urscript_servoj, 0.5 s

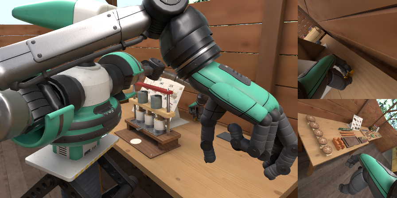R joints 131 66 -97 110 -95 81 -136, 510 -259 387, 0 0 -100, 100 -1 0, 60, tips 15 9 124, 23 84 125, 6 84 125, -10 40 66, -21 39 59. L joints 75 89 -99 66 67 -75 119, 267 759 32, 0 0 -100, 66 -75 0, 8, tips 14 -34 124, 25 -56 126, 6 -57 124, -10 -40 61, -21 -40 55. Torso joints 237. Base. Camera 504 -544 553, -38 88 -28, 92 39 -3
servoj([2.2907, 1.1590, -1.6894, 1.9161, -1.6566, 1.4168, -2.3652]) # right
rq_move(96) # right
set_thumb([0.015, 0.009, 0.124]) # right
set_index([0.023, 0.084, 0.125]) # right
set_middle([0.006, 0.084, 0.125]) # right
set_ring([-0.010, 0.040, 0.066]) # right
set_little([-0.021, 0.039, 0.059]) # right
servoj([1.3175, 1.5593, -1.7338, 1.1538, 1.1607, -1.3140, 2.0729]) # left
rq_move(234) # left
set_thumb([0.014, -0.034, 0.124]) # left
set_index([0.025, -0.056, 0.126]) # left
set_middle([0.006, -0.057, 0.124]) # left
set_ring([-0.010, -0.040, 0.061]) # left
set_little([-0.021, -0.040, 0.055]) # left
set_torso([0.237])
set_base([0.000, 0.000, 0.0000])

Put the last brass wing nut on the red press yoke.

servoj([2.2979, 1.1568, -1.6844, 1.9130, -1.6518, 1.4239, -2.3670]) # right
servoj([1.4414, 1.7053, -1.6280, 1.6484, 1.0041, -1.5632, 2.1108]) # left
rq_move(255) # left
set_thumb([0.017, -0.053, 0.117]) # left
set_index([0.022, -0.045, 0.122]) # left
set_middle([0.005, -0.048, 0.120]) # left
set_ring([-0.010, -0.041, 0.057]) # left
set_little([-0.021, -0.041, 0.052]) # left
set_torso([0.234])
set_base([0.000, 0.000, -0.0001])
